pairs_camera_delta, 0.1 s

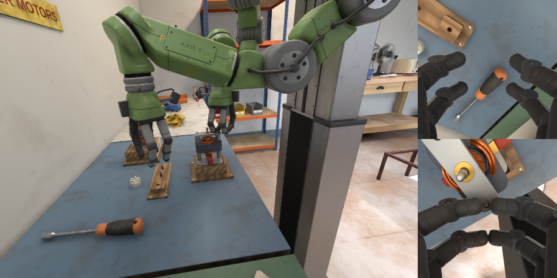R 46 -20 614, 5 93 37, 42 -35 83, 5, tips 19 -11 130, 18 10 130, -18 8 129, -18 -7 129. L -134 37 451, 6 93 38, 63 26 -73, 45, tips 18 30 146, 18 -31 147, -18 -30 146, -18 30 147. Base. Camera 1174, -6 -93 -37

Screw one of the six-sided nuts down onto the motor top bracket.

R: position x=-5 y=+2 z=-4 rotation rx=+1.4 ry=+19.7 rz=+7.3 grip=-4 thumb thumb_x=+0 thumb_y=+1 thumb_z=-1 index index_x=+0 index_y=-2 index_z=-1 middle middle_x=+0 middle_y=+1 middle_z=+1 ring ring_x=+0 ring_y=-1 ring_z=+0 | L: position x=+0 y=+0 z=+0 grip=-1 thumb thumb_x=+0 thumb_y=-1 thumb_z=+0 index index_x=+0 index_y=+1 index_z=+0 middle middle_x=+0 middle_y=+1 middle_z=+0 ring ring_x=+0 ring_y=+0 ring_z=+0 | base forward=+0 left=+0 turn_left=+0.0
